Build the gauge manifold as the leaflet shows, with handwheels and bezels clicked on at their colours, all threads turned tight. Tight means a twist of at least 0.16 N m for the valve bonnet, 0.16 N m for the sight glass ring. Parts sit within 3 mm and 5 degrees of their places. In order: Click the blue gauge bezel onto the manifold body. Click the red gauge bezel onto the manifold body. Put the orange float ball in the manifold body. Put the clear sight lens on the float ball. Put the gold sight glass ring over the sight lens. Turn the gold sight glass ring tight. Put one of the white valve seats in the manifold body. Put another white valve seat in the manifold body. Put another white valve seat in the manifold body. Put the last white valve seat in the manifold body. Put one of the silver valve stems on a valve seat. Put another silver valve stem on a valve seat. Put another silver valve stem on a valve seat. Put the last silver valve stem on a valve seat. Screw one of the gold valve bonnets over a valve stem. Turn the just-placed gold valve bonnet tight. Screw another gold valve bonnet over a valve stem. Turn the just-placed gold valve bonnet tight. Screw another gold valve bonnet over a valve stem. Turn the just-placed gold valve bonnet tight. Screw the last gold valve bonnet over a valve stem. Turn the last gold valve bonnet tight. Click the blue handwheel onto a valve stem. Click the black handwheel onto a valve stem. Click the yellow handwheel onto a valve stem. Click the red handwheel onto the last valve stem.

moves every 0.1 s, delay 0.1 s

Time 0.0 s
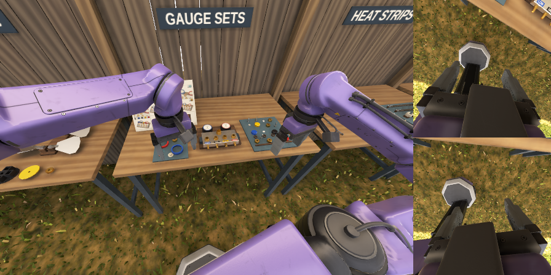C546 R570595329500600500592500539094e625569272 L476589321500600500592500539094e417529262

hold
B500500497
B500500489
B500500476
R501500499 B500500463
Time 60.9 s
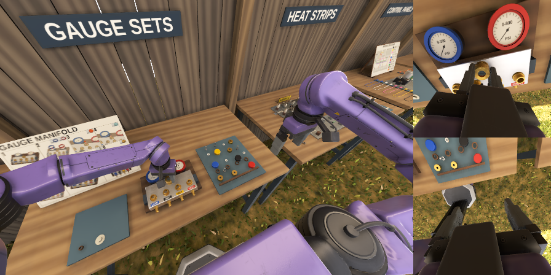C546 R570595329500600500592500539094e624569273 L456646325500600500600500501041e400562270

hold
L500499500500490500500
L500499500500469500500
L499500500500449500500
L499500500500438500500
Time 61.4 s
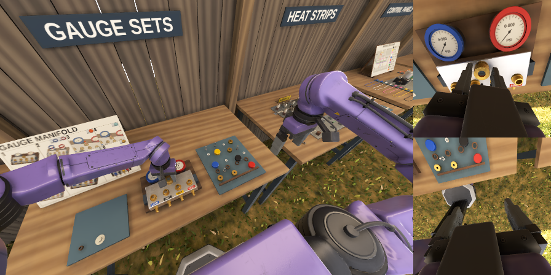C546 R570595329500600500592500539094e624569273 L456646325500600500598500521041e400563270

L500500500500436500500e496509499
L500500500500436500500
L500500500500435500500
L499500500500435500500
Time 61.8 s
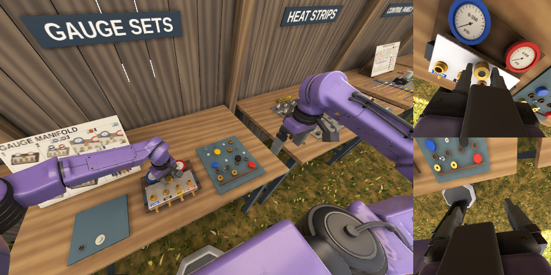C546 R570595329500600500592500539094e624569272 L456647325500600500555500583041e399566270

L500500500500435500500
L500500500500435500500
L500500500500435500500
L500500500500435500500
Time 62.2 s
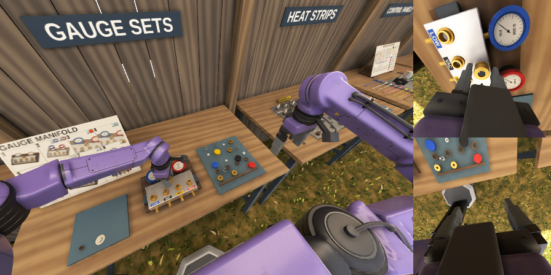C546 R570595329500600500592500539094e625569272 L456647325500600500480500598041e398568270

L500500499500436500500
L500500499500436500500
L500500499500436500500e496514498
L500500500500435500500
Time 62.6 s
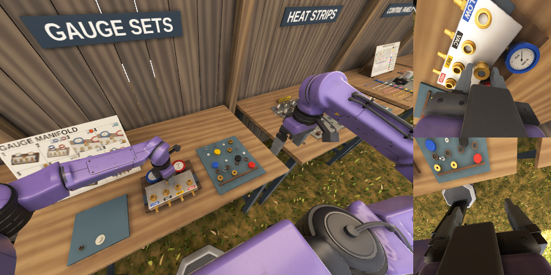C546 R570595329500600500592500539094e624569272 L456647325500600500417500555041e397572269

L500500500500435500500
L500500500500435500500
L500500500500435500500
L500500500500435500500
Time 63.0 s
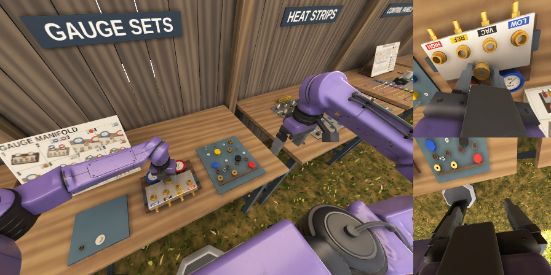C546 R570595329500600500592500539094e625569272 L456647325500600500402500480041e396576268

L500500500500435500500
L500500500500436500500
L500500500500436500500
L500500500500435500500
